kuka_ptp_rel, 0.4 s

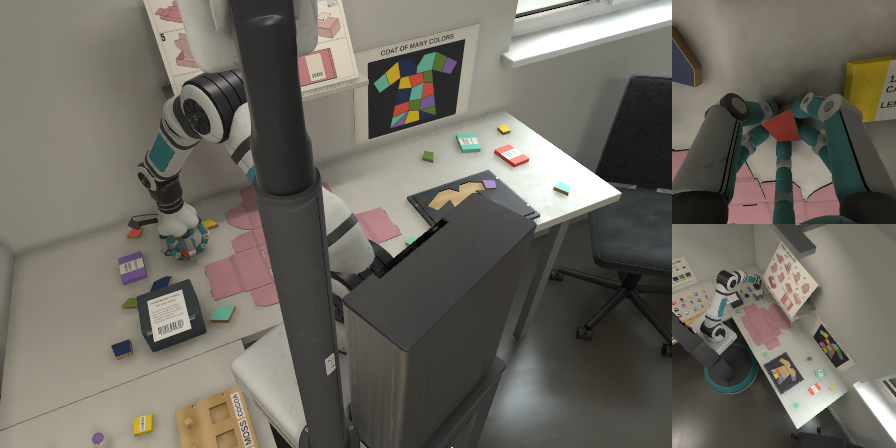R joints -7 39 97 0 44 90, 620 68 816, 0 0 -100, 12 -99 0, 33, tips 0 -24 147, 24 -7 147, 14 19 147, -15 21 147, -23 -7 147. Torso joints 619. Base. Camera -299 351 1688, 55 -48 -68, -69 -72 -6

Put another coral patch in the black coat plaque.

PTP_REL {A1 -0.01, A2 -1.75, A3 0.07, A4 0.00, A5 1.67, A6 0.02}
GRIP(17.0)
SET_thumb({thumb_x 0.0, thumb_y 4.4, thumb_z -1.8})
SET_index({index_x -5.8, index_y 1.9, index_z -2.1})
SET_middle({middle_x -1.0, middle_y -0.8, middle_z -1.5})
SET_ring({ring_x 3.9, ring_y -3.3, ring_z -1.7})
SET_little({little_x 4.2, little_y 1.6, little_z -1.8})
